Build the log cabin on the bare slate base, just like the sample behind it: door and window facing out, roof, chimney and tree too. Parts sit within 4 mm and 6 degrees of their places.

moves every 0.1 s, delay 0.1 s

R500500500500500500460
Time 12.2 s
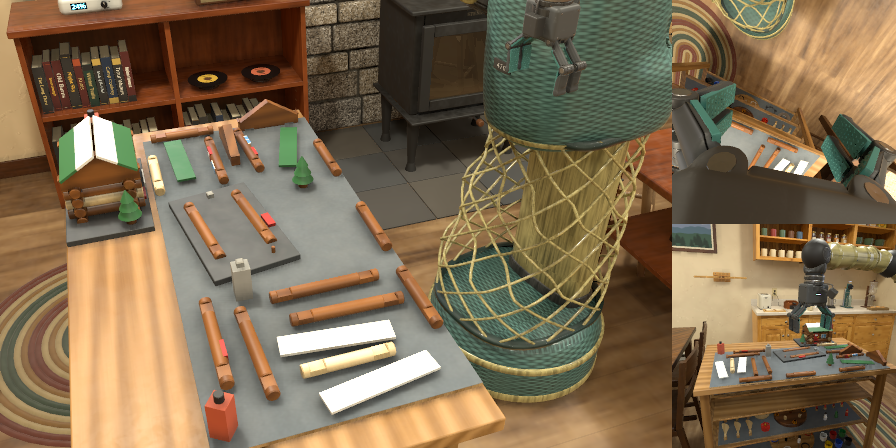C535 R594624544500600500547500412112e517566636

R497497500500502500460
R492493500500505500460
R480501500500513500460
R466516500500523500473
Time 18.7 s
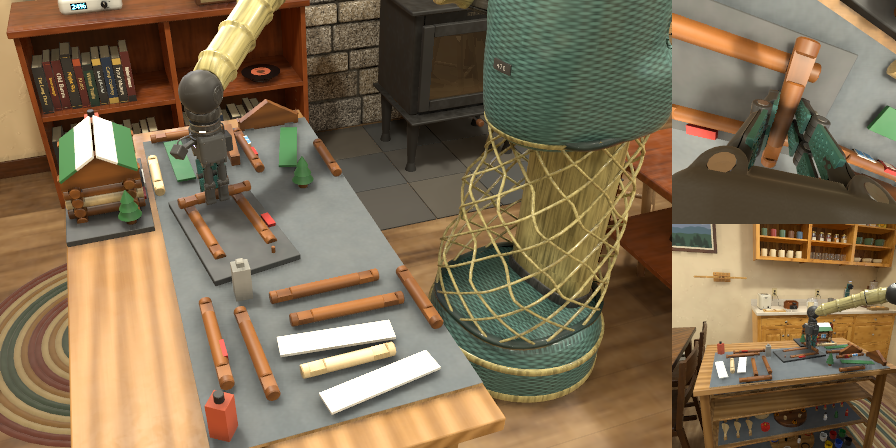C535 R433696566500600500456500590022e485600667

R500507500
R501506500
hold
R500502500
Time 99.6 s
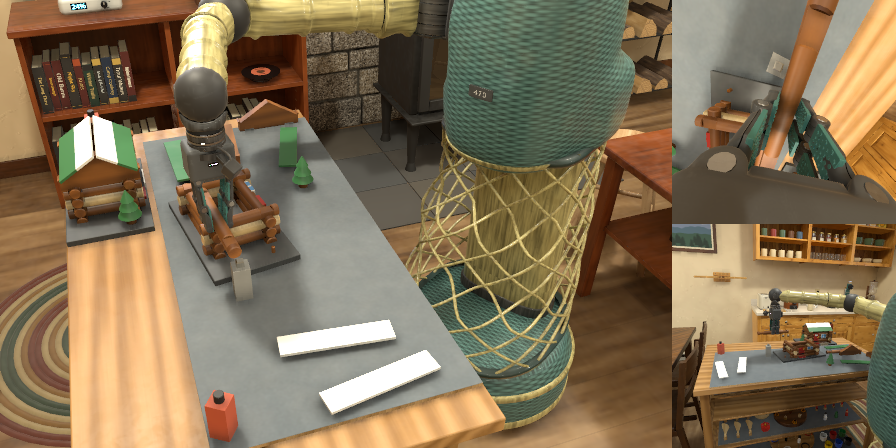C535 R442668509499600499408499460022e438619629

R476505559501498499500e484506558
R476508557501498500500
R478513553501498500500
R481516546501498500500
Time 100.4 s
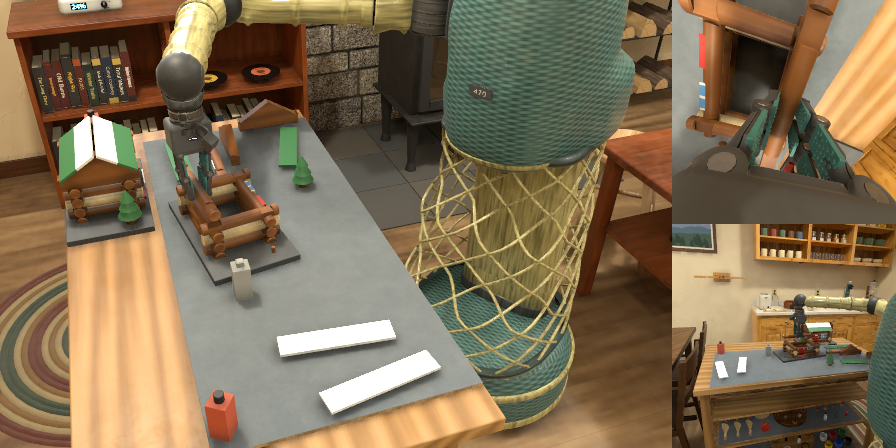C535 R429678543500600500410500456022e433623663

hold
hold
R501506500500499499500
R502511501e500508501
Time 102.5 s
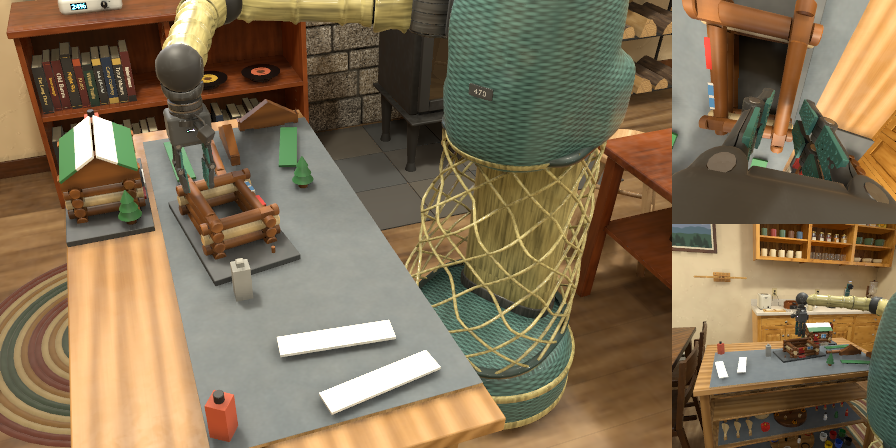C535 R429672547500600499405500470036e433622666

R499483525500534500500
R498493526501536500500
R499498526501537500500
R500500526501537500500
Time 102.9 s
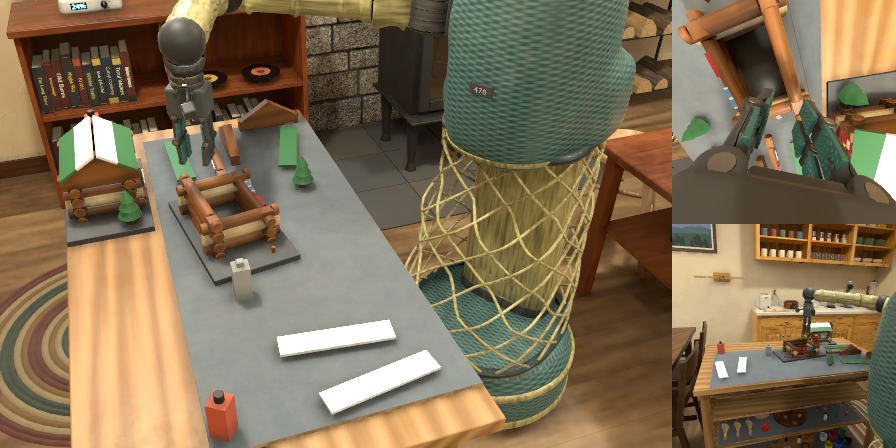C535 R429665559499600500404499529036e433619679

R499502526501537501500e502504523
R499505526501536501500
R499507526501536500497
R499507525500536500500
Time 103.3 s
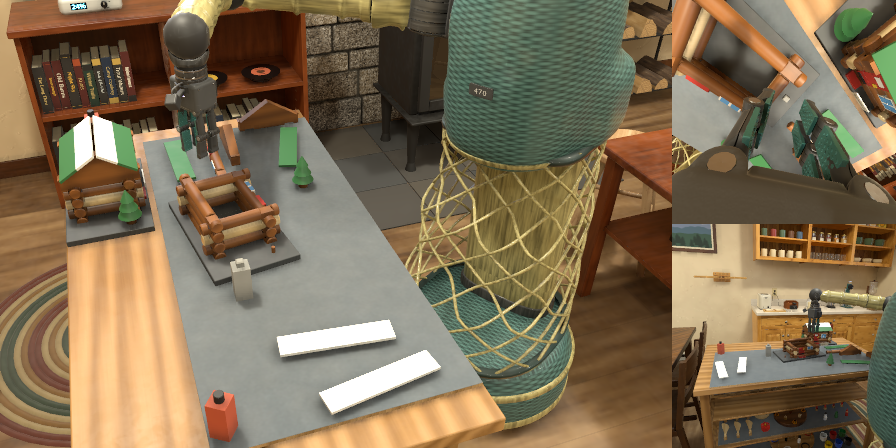C535 R429667570498600502429497571036e434620687

R499508526501537500500
R499509526501536500500
R499511525501536500500e505506523
R500512526501537500500e506508524
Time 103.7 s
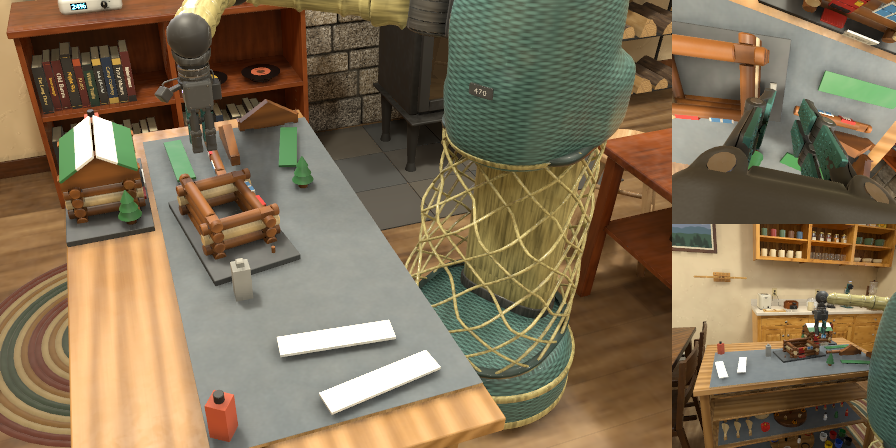C535 R428672583499600503485497599033e437621700

R499511526501536500500e506507523
R499511525502536500500e506506524
R500513526502537500500
R500515526501536499500
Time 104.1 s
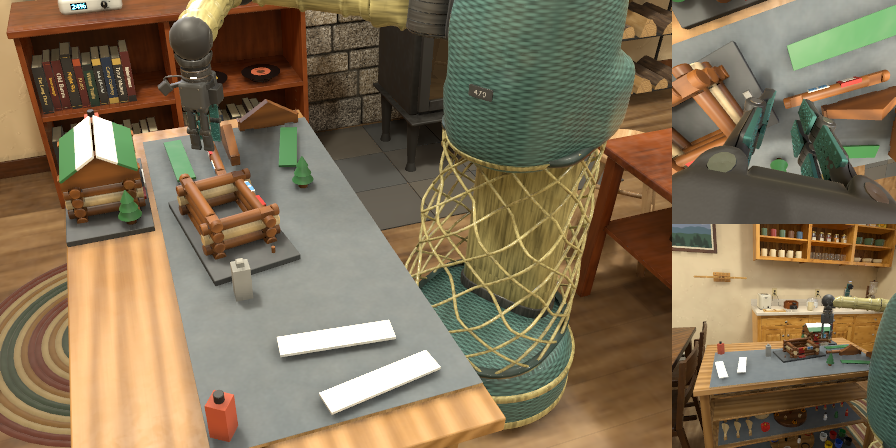C535 R428678595502600505540495591033e440624711

R499514525500536499500
R499515525501536499500
R500515525501535500500
R500515523501533500500
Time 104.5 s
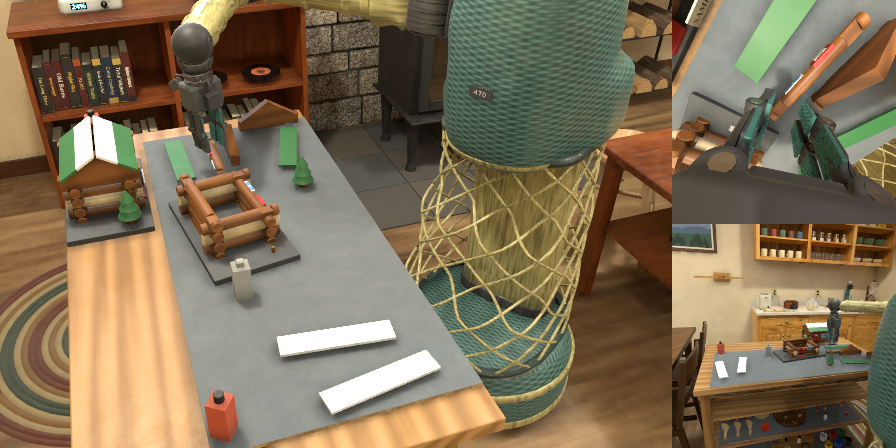C535 R428685606505600503582494557033e445626722

R500514519501527499500
R500512512500517499500
R500508506500510500500
R501503502
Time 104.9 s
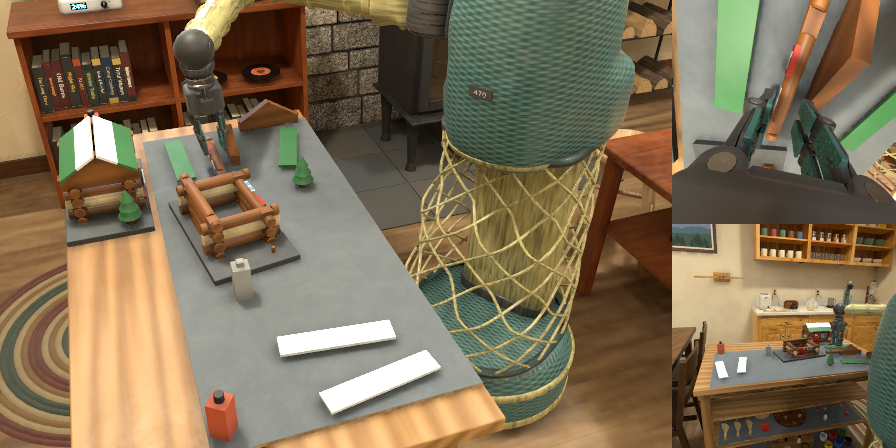C535 R428690612507600502595493530033e448627728

hold
hold
hold
R501509500
R502518500500499500500
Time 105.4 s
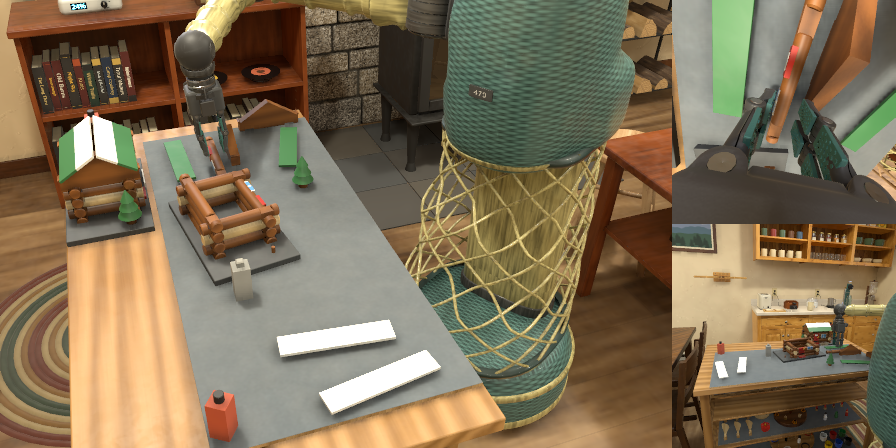C535 R428690612507600502595493529033e448627728

R502522500
R502522500
R502517500
R502511500
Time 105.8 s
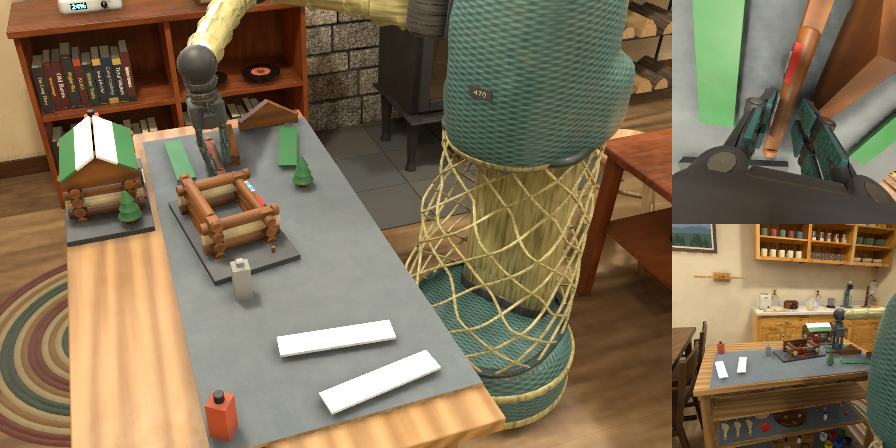C535 R428699612507600502595493530033e448629728

R501506500
R501501500500500500483
hold
hold
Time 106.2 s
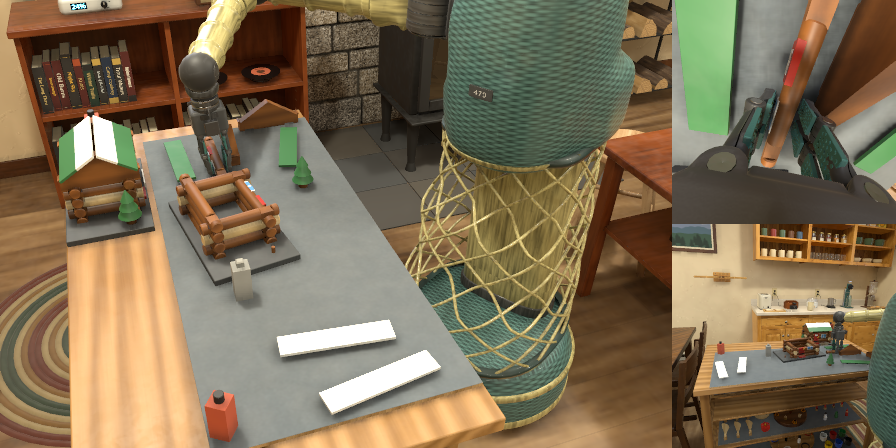C535 R429703612507600502595493530024e447629727

hold
R500498499
R500490498500498500500
R501480497500494500490e499500498
R504472491500484500500e496498493
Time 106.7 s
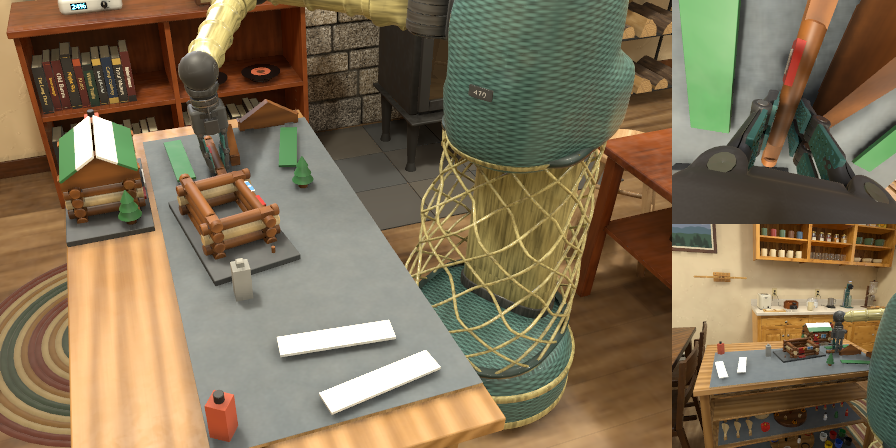C535 R428700612507600502594493533023e447629727

R507468485500474500500e493495486
R509471481501467500500e491493481
R511476479501463500500e490495478
R511479478500461500500
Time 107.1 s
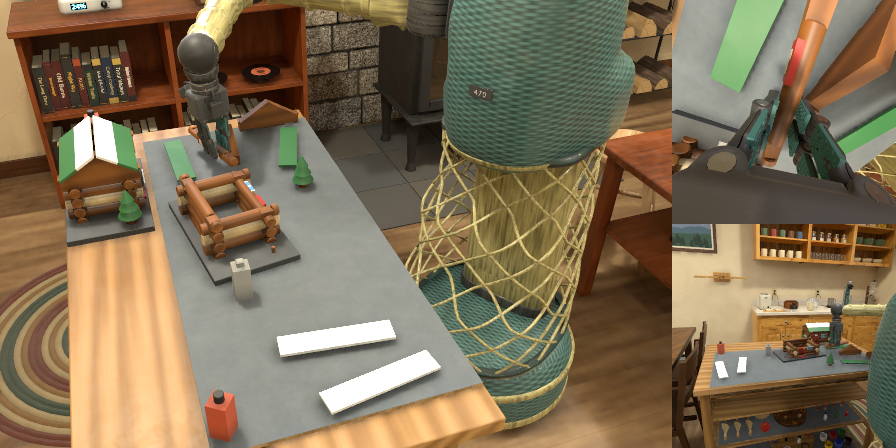C535 R431687605505600505572493569022e444627719

R511482479500461500500
R511483479500462500500
R511485479500462500500
R510486478500461500500
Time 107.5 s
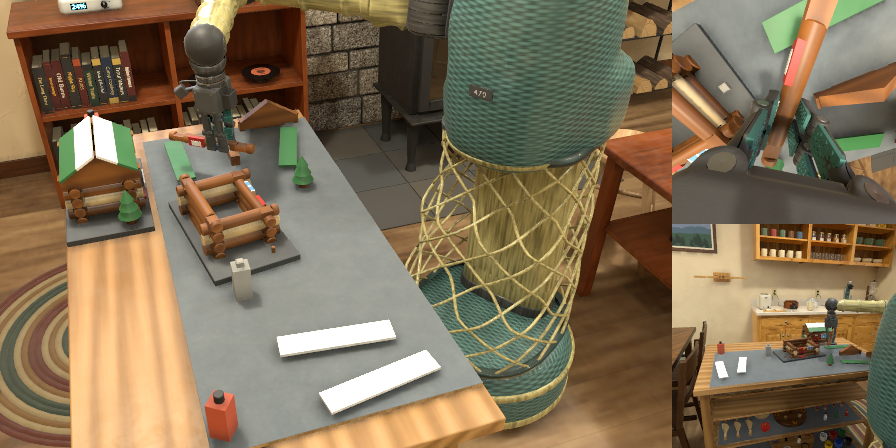C535 R436679596502600507521493597022e440623710

R510488479500461500500e494497480
R511488479500462500500e494500479
R511489479499462500500
R511491479499461500500
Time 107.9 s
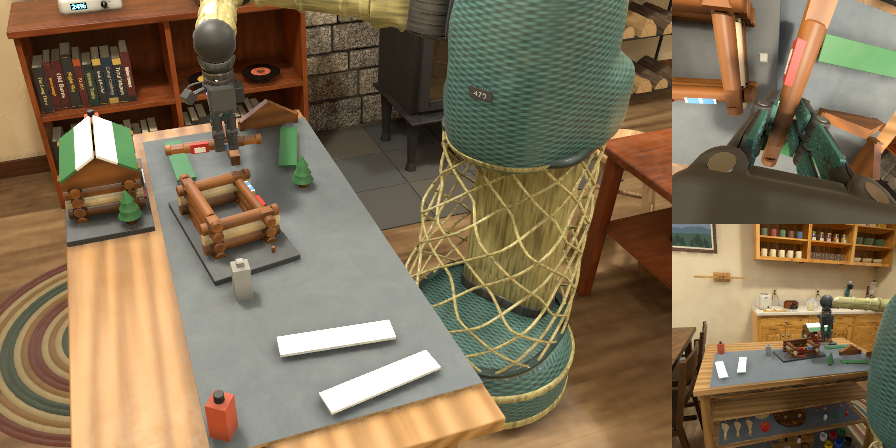C535 R440674586497600507463493593022e437622701

R511492479500461500500
R511492478500461500500
R511493478500462500500e497497480
R511494479500461500500e497499481
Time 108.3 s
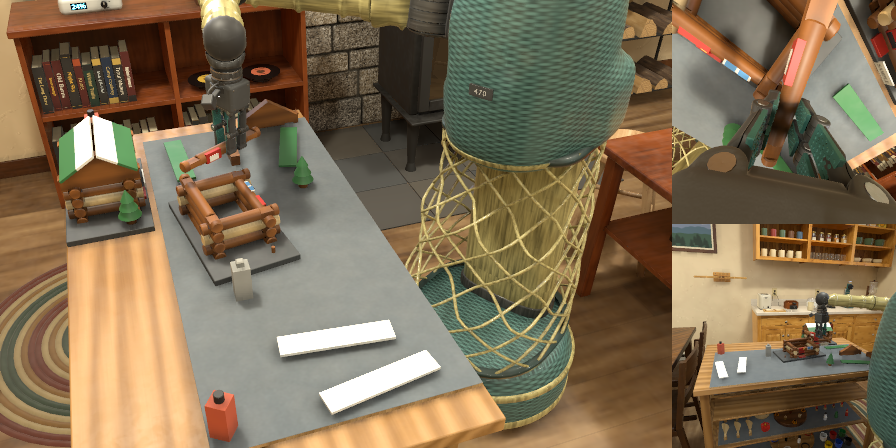C535 R444671576494600504417493555022e435620692

R510495479499461500500e497501484
R511498479499461500500
R512503480500462500500
R511507480500464500500
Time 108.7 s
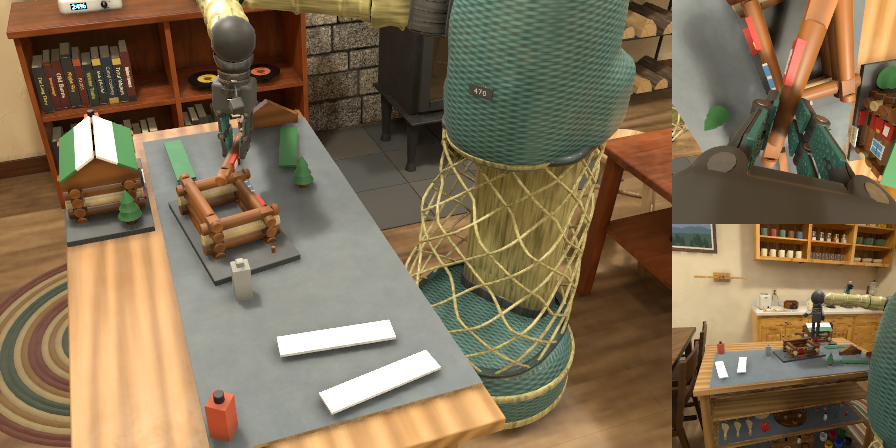C535 R449669567493600500400493499022e434620684

R509511481499467500500e499506484
R506517488499477500500
R504518494500488500500
R502510498500495500500
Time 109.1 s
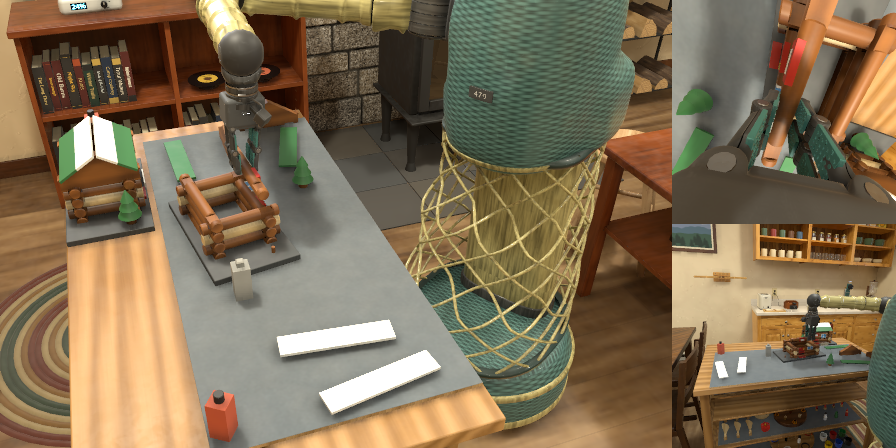C535 R452676560494600497409493458022e433622679

R501503499
hold
hold
R501506501
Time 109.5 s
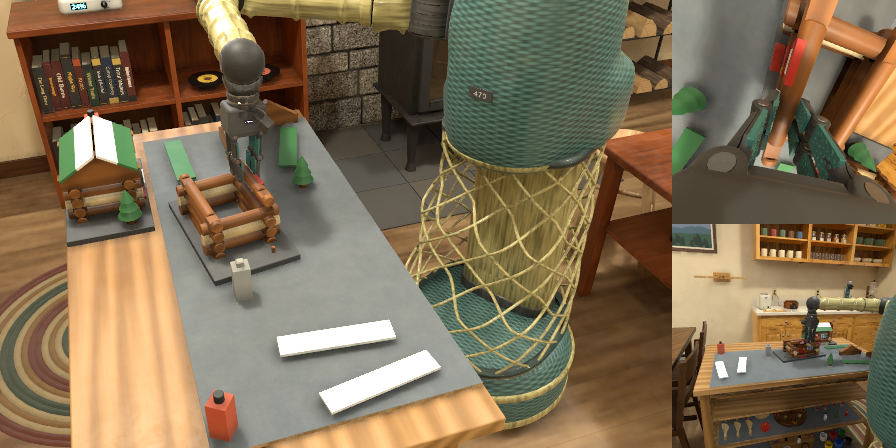C535 R452677560494600497410493456022e433622679

R501512501
R501512500
R501509500
R501507500
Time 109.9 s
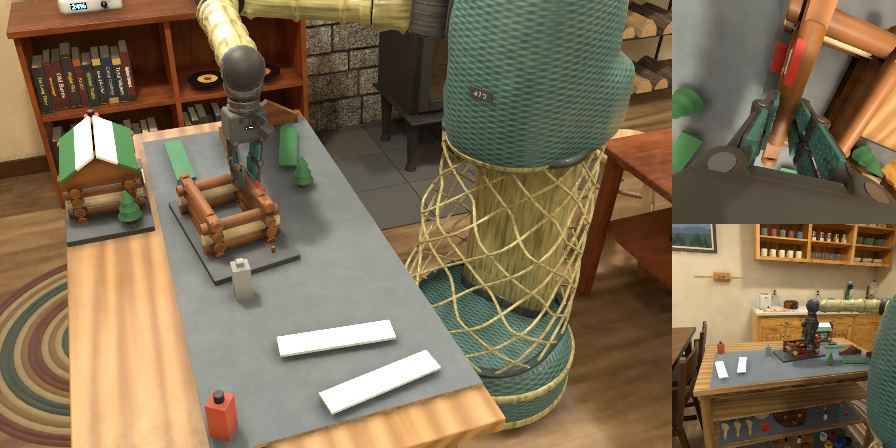C535 R452681560494600497410493456022e433624679

R500506500
R500504500
hold
hold
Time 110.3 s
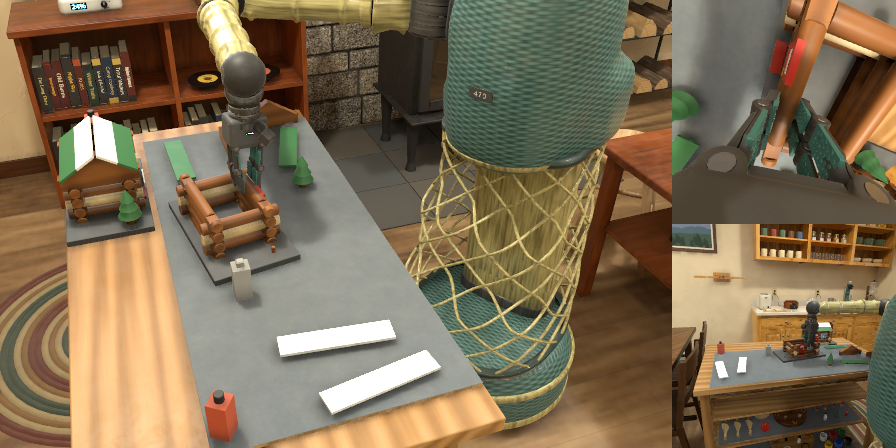C535 R452684560494600497410493456022e433624679

R501501500500500500513
hold
hold
hold
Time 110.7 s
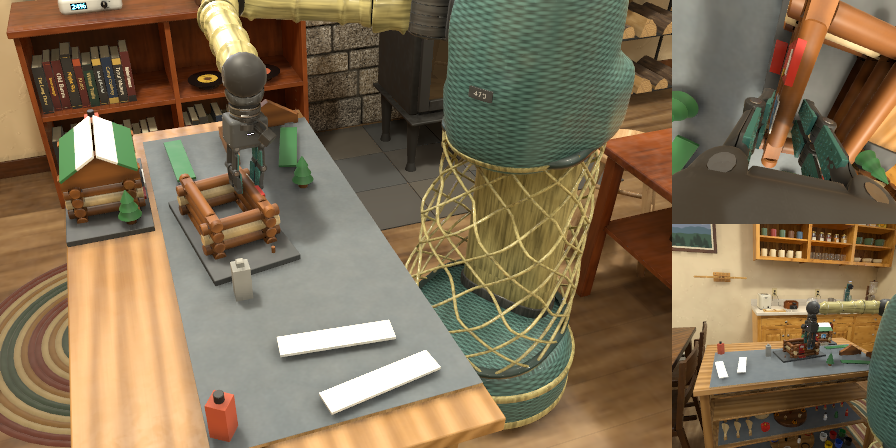C535 R452684560494600497410493456036e433625679

R501494500
R501485500
R502476493500501500500e500493492
R503470480500502500500e499492479
